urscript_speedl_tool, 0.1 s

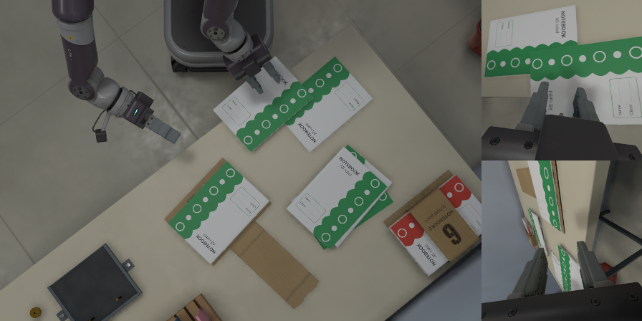R -162 1290 203, 76 47 -44, -38 88 28, 43. L 65 1304 333, 50 78 -38, -83 30 -48, 38. Base. Camera 1362, 0 99 11, 100 0 0

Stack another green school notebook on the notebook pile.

speedl(in_tool([-0.136, 0.008, -0.060, 0.48, -0.46, -0.12]), a=5) # right
rq_move(139) # right
speedl(in_tool([-0.093, 0.078, -0.090, 0.63, 0.61, 1.00]), a=5) # left
rq_move(152) # left
set_base([0.000, 0.000, 0.00])
